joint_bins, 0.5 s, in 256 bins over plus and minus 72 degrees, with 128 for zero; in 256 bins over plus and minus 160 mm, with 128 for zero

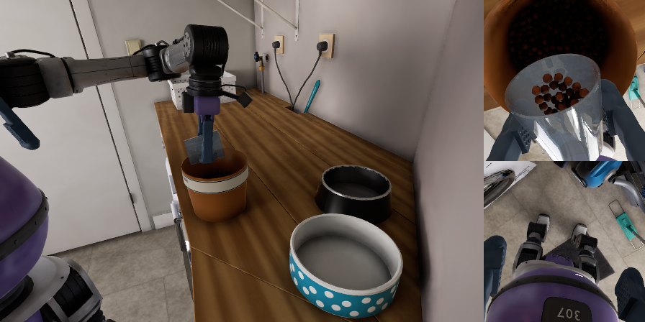R joints 110 2 -81 90 -70 99 -89, 371 63 276, 0 0 -100, 0 -100 0, 100. L joints 85 71 -75 103 98 -102 -101, 436 396 155, -9 -10 -99, 72 -69 0, 56. Torso joints 290. Camera 791 -14 398, -48 75 -46, 86 51 -6

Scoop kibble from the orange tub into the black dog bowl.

128 128 128 128 128 128 128 255 117 118 123 91 159 120 107 128 129
